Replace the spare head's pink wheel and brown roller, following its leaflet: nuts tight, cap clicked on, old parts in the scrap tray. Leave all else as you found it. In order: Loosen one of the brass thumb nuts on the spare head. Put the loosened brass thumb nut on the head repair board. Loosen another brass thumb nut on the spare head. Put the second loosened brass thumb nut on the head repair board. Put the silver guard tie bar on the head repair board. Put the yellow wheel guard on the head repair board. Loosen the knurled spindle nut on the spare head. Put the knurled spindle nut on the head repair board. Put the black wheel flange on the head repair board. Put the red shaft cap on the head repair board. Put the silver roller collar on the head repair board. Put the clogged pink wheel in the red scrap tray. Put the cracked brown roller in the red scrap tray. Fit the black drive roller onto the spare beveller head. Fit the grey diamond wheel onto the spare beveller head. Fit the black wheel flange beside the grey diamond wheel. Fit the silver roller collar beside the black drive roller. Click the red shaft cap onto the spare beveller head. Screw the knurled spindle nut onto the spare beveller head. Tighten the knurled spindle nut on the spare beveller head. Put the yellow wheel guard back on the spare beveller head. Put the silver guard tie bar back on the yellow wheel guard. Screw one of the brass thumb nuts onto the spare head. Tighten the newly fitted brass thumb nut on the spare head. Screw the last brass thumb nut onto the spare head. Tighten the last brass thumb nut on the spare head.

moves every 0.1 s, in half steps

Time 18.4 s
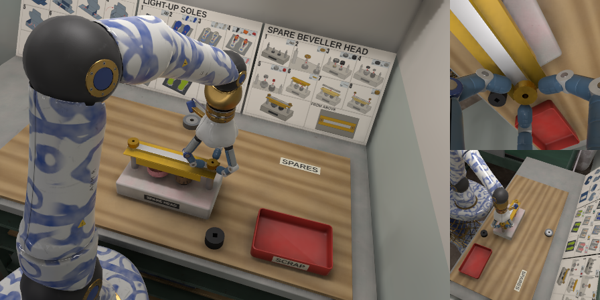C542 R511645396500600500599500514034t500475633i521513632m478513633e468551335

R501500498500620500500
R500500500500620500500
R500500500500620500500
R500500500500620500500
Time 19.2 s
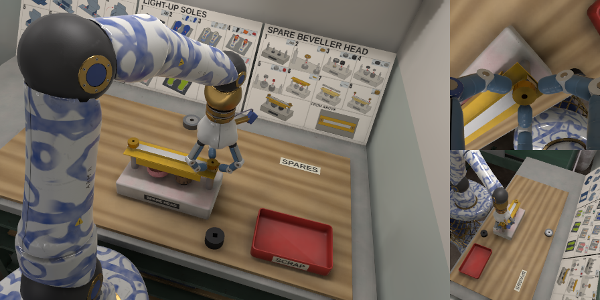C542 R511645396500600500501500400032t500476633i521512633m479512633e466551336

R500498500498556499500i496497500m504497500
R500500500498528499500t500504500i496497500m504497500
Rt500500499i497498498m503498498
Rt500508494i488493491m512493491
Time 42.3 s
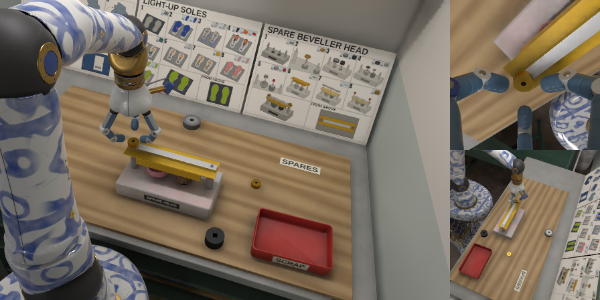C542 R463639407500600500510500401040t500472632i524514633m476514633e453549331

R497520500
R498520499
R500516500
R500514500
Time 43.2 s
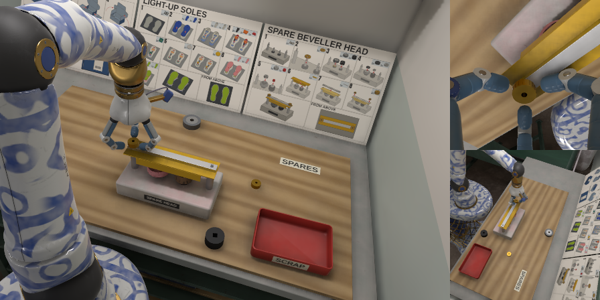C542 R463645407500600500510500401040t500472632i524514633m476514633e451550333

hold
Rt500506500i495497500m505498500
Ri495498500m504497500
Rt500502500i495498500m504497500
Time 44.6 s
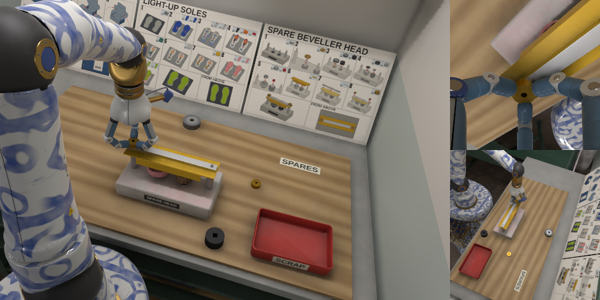C542 R463645407500600500510500401020t500481631i515509632m485509631e451550333

R500498500500492500500t500505497i491495494m508495495
R500498500500476500500
R500498500500450500500m508496495
R500498500500418500500i492494494
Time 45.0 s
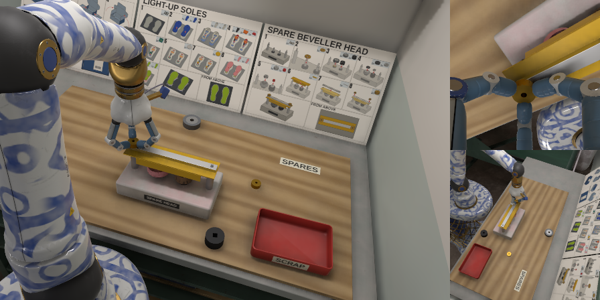C542 R463645407500600500536500407020t500481631i515509632m485508631e452550333

R499498502500396500500
R499498502502386501500i491494493m509496494
R499498502502382501500i490493493m509495494
R497498500500382500500
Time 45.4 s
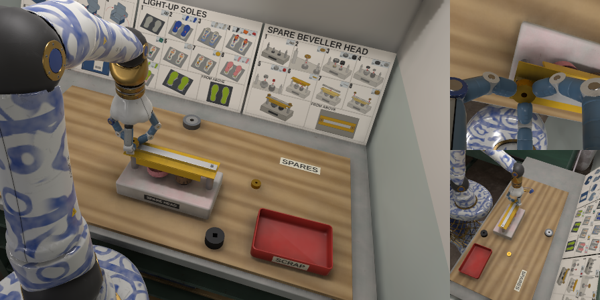C542 R463645407500600500593500463020t500481631i515509632m485508631e453549333

R497498500500380500500
R497498500500380500500
R498498499500380500500
R498498499500380500500i491493493
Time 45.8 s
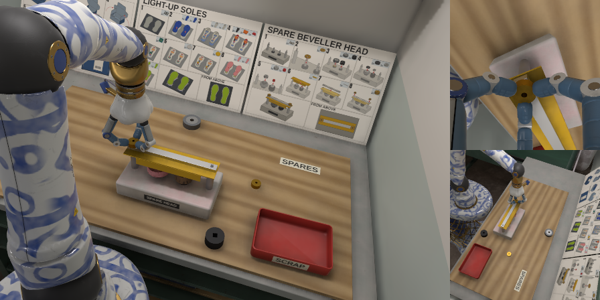C542 R464645407500600500588500548020t500481631i515509632m485508631e454549333

R497498497500382500500
R497498497500382500500
R497498497500380500500
R497498497500380500500
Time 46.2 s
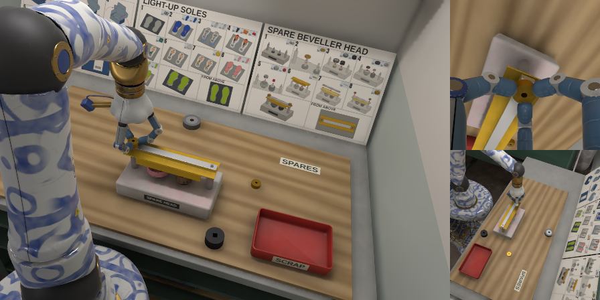C542 R463645408500600500531500595020t500481631i515509632m485509631e455549333

R498498496500382500500
R498498496498382499500
R500498497498382499500
R500498497500380500500
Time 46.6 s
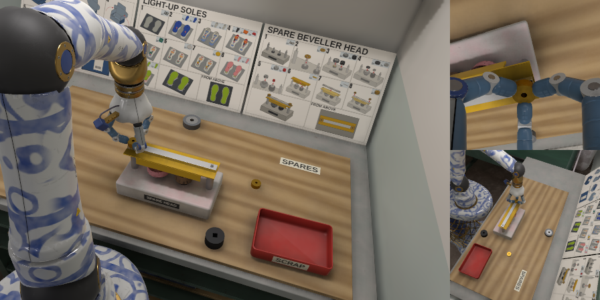C542 R463645408500600500447500585020t500481631i515509632m485508631e456549333

R501498496500380500500
R501498496500382500500
R503498497500382500500
R503498497500380500500m509496495
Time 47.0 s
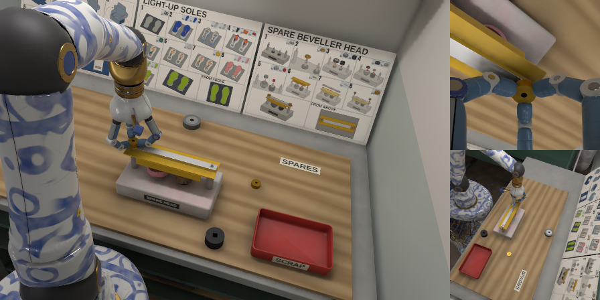C542 R463645407500600500400500504020t500481631i515509632m485508631e456549333

R501498498500380500500
R501498498500380500500
R503498500501384498500
R503498500501388498500
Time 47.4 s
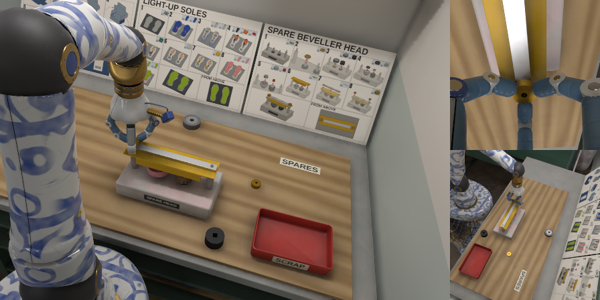C542 R463645407500600500425500434020t500481631i515509632m485509632e457549333

R503498500500406500500t500502499i495496497m505498498
R502498501500432500500t500499500i499500500m500499500
R502498501500470500500i501500500m499500500
R502498501500510500500t500498500i502500500m499501500
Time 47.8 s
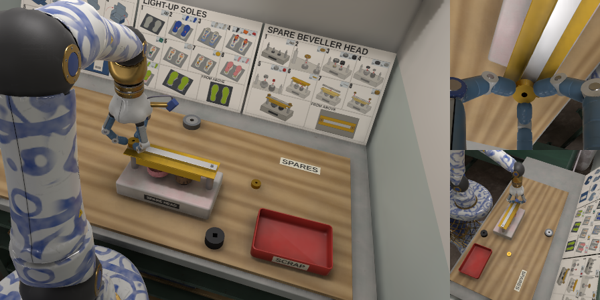C542 R463645407500600500465500406023t500480631i516511633m483509632e457549332

R502500501500552500500t500498499i502500499m499501499e492502501
R500500500500586500500t500497500i503501499m498501499
R498500499500608500500t500496501i505503500m495502500
R501500498500618500500
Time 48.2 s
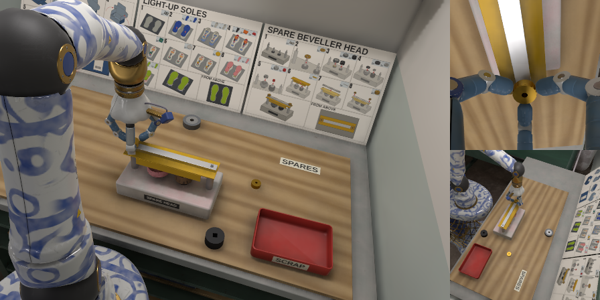C542 R463645407500600500416500446030t500476632i520512632m480511632e456549332

R500500500500620500500
R500500500500620500500
R500500500499620502500i501500500
R500500500499620502500
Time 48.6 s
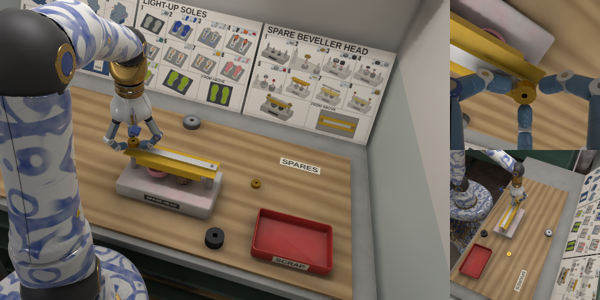C542 R463645407500600500405500531035t500475632i522513632m478513633e456549332

R502500501500620500500
R500500500500620500500
R500500500500620500500
R500500500499622502500
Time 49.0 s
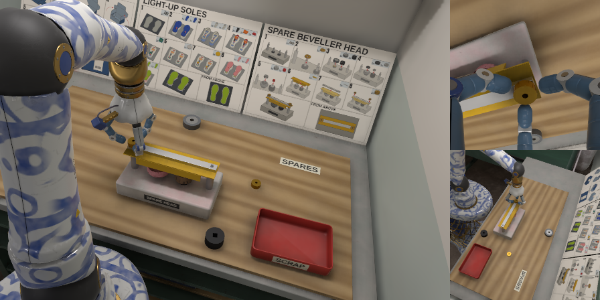C542 R463645407500600500453500588035t500475632i522513632m478513633e455550333

R500500500499620502500
R500500500500620500500
R500500500500620500500
R500498500500620500500e489500501
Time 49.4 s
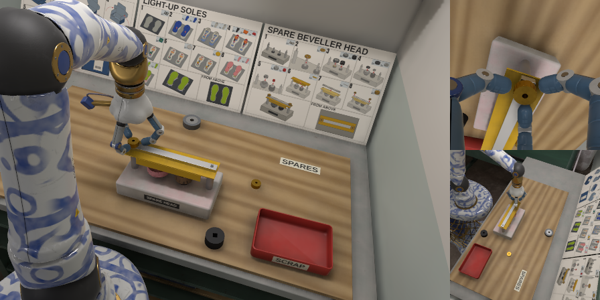C542 R463645407500600500548500588035t500475632i522513632m478513633e455550333

R500498500500620500500
R500500500500620500500
R501500498500620500500
R500500500500620500500
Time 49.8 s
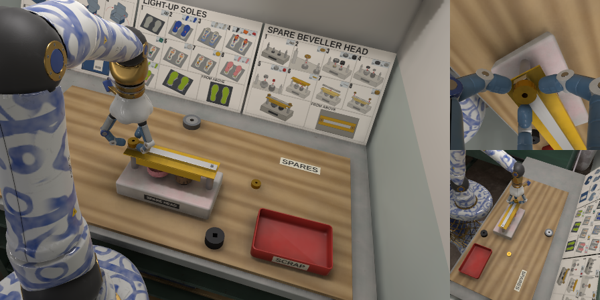C542 R463645407500600500598500519035t500475632i522513632m478513633e453550333

R500500500500620500500
R500500500500622500500
R500500500500620500500
R498500499500616500500
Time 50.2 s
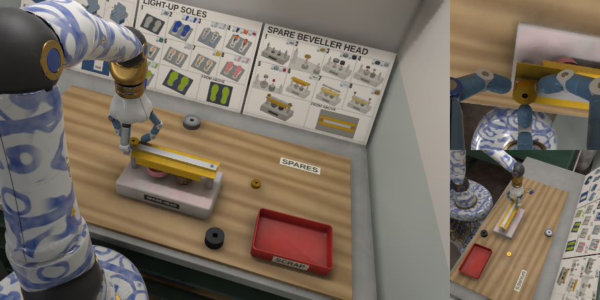C542 R463645407500600500577500436035t500475632i522513632m478513633e453550333

R500500500500598500500t500505500i496497500m504498500
R500500500500570500500
R500500500500542500500i496498500m504498500
Rt500503500i496498500m504498500
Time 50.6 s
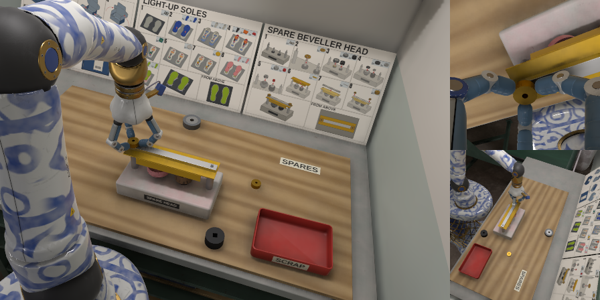C542 R463645407500600500541500409026t500480632i518510632m482511633e452550333

Rt500500499i497498498m503498498
Rt500508495i487492491m513492491
Rt500514491i480488484m520489484
R500498500500490500500t500509495i486492490m513492491
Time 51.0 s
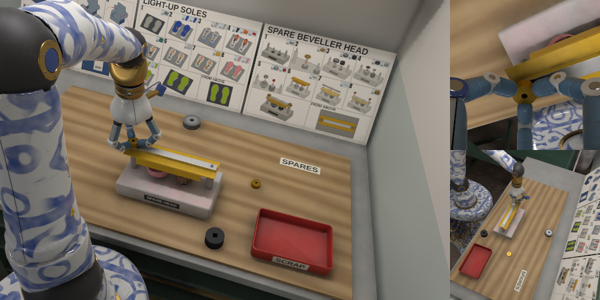C542 R463645407500600500542500409020t500482631i516509631m485509631e452550333

R500498500500474500500
R500498500500446500500t500509494i485492489m514492490
R500498500500414500500t500508495i487492491m513493491
R500498500500394500500i487493491m512493491
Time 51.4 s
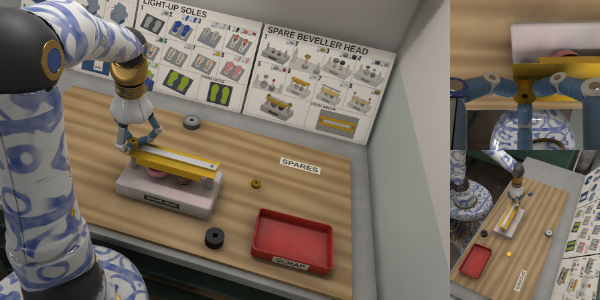C542 R463645407500600500579500438020t500482631i516509631m485509631e453550333

R500498500500384500500i487492490m513493491
R500498500500380500500i486492490
R500498500500380500500
R500498500502380501500
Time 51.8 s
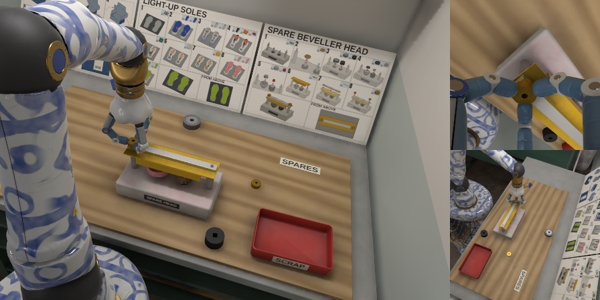C542 R463645407500600500600500509020t500482631i516509631m485509631e454550333

R498498499502378501500i487493491m512493492
R498498499500380500500
R498498499500380500500t500507496i488493491m511494492
R498498499500378500500t500506496i489493492
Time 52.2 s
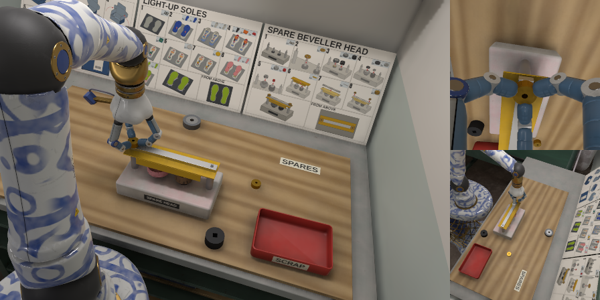C542 R463645407500600500547500588020t500482631i515510632m485509631e455550333

R498498499500378500500
R498498499500380500500m511495493
R498498499500380500500
R500498500500380500500
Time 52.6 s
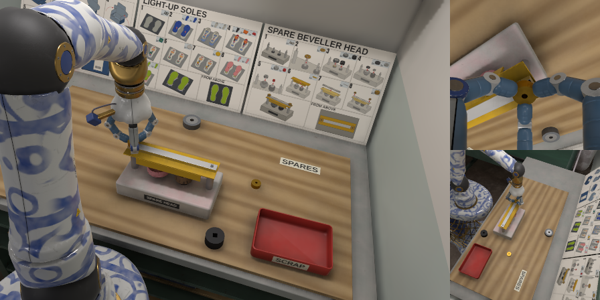C542 R463645407500600500472500596020t500482631i515509632m484509631e455550333

R500498500500380500500
R501498498500378500500
R501498498500378500500
R501498498500380500500
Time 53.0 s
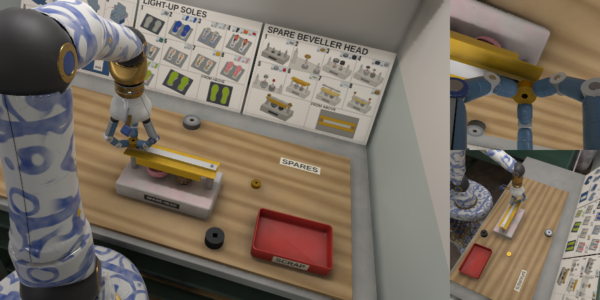C542 R463645407500600500404500529020t500482631i515509632m485509631e456549333

R500498500500380500500
R500498500500378500500
R500498500500378500500
R500498500500382500500e494500498
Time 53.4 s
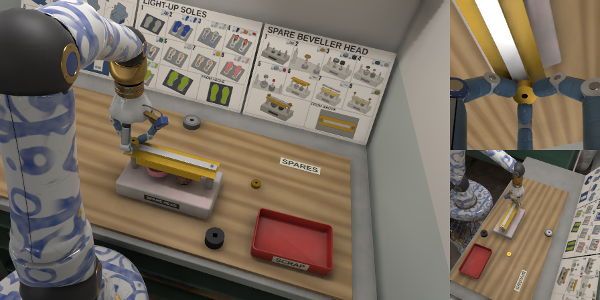C542 R463645407500600500411500454020t500482631i516509632m485509631e457549333

R500498500500384500500
R500498500500400500500t500503499i495496497m506497497
R502498501502428501500t500501500i499500500m500500501
Rt500499500i501501500m499500500
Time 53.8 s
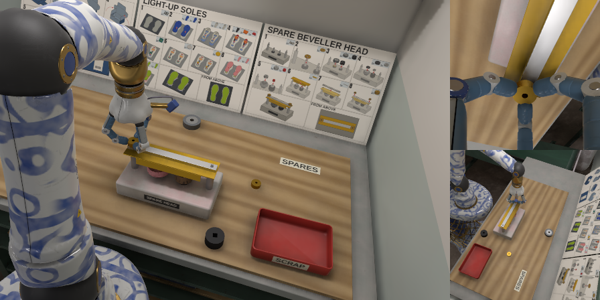C542 R463645407500600500465500406021t500481631i516510632m484509632e456550333

R500498500500510500500t500498500i501501500m498501500
R500500500498550499500t500497499i502500499
R500500500500586500500t500497499i502501499m498501499
R500500500500608500500t500496501i504502500m495503500
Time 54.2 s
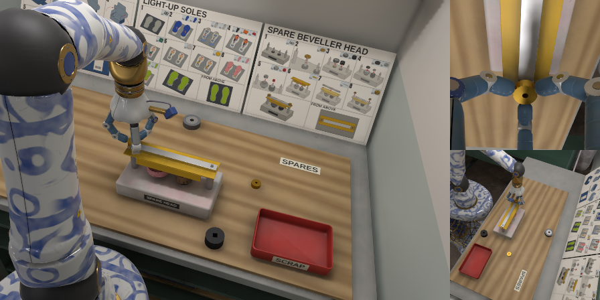C542 R463645407500600500429500430027t500478631i518511631m482510632e456550333

R501500498500618500500
R500500500500620500500t500497502i503501501m497502501
R500500500500620500500
R500500500498620499500
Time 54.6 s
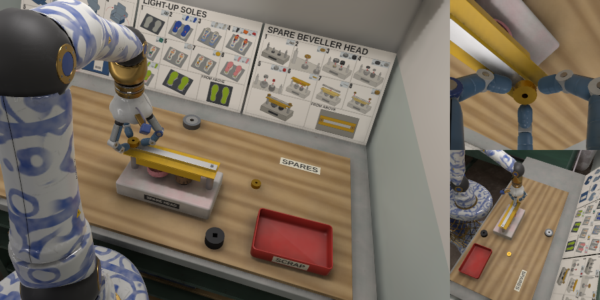C542 R463645407500600500400500509034t500475633i521512632m478513632e456549332

R500500500499620502500
R500500500499620502500
R501500498500622500500
R500500500500620500500
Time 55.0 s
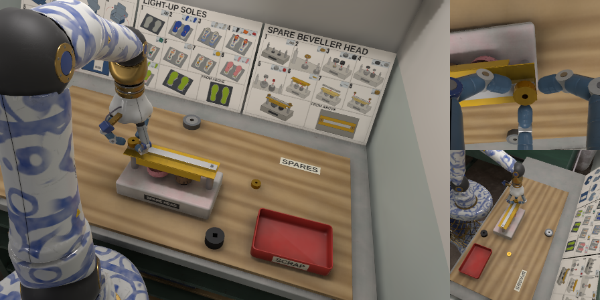C542 R463645407500600500435500576034t500475633i522512632m478513632e456550333

R500498500500620500500
R500498500500620500500
R500500500500620500500
R500500500500620500500
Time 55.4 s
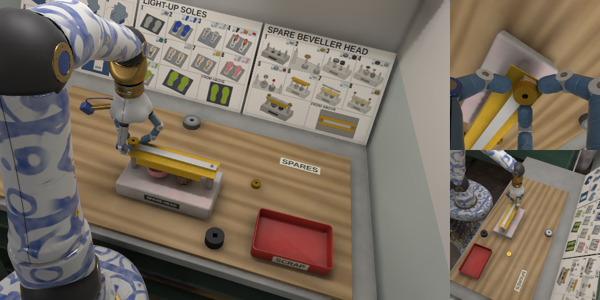C542 R463645407500600500528500596034t500475633i522512632m478513632e455550333

R500500500499622502500e490500502
R500500500500622500500
R500500500500620500500
R501500498500620500500
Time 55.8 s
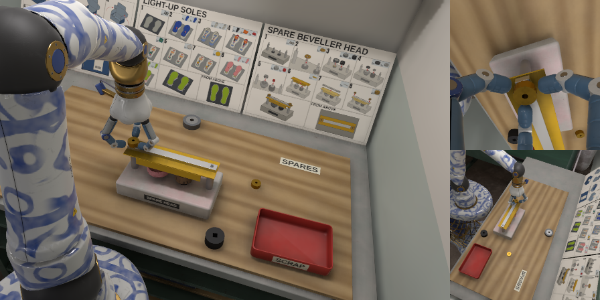C542 R463645407500600500592500539034t500475633i522512632m478513632e454550333

R500500500500620500500
R500500500500620500500
R500500500500620500500
R500500500500620500500
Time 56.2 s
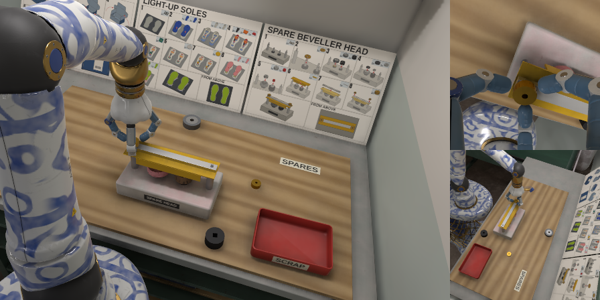C542 R463645407500600500589500454034t500475633i522512632m478513632e453550333

R500500500500616500500
R500500500500598500500t500507500i496498500m504497500
R500500500500570500500
R500500500500542500500i496498500m504497500
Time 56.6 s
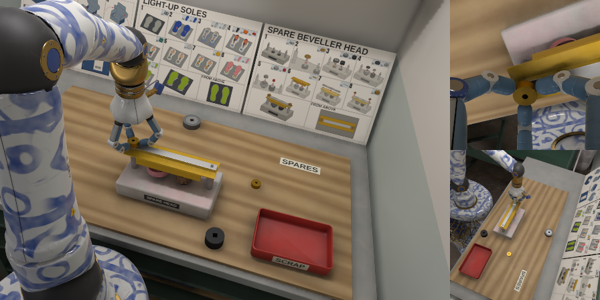C542 R463645407500600500545501411026t500480633i519511632m481511633e453550333

Rt500499500i499500500m501500500e492500501
R500498500500504500500t500505496i492495495m508496495
Rt500513490i482490486m518490486
Rt500517488i478487481m522487481
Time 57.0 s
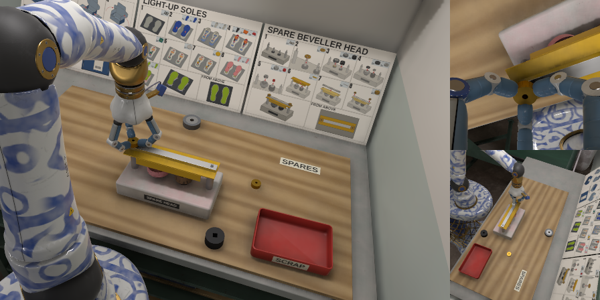C542 R463645407500600500541501409020t500483631i516509631m485509631e452550333

R500498500t500512493i483490487m516490488
Rt500510494i485491489m514492490
R500496500t500509495i487492491m512492492
Rt500508496i488493492m511493493
Rt500507496i489493492m510494493
Rt500506497i491495494m508495495
Rt500505497i492495494m507495495
R500498500498496499500
R500498500500482500500t500503498i493496496m506496497
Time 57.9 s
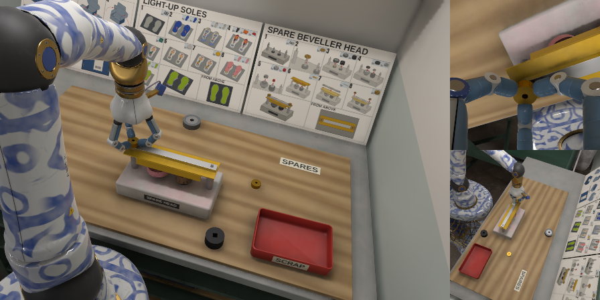C542 R463645407500600500543500410020t500482632i516510632m484509631e451550333

R500498500500462500500i495497496m504498497
R500498500500430500500t500502499i496496497
R500498500500402500500
R500498500500388500500t500504498i494495496m506497497
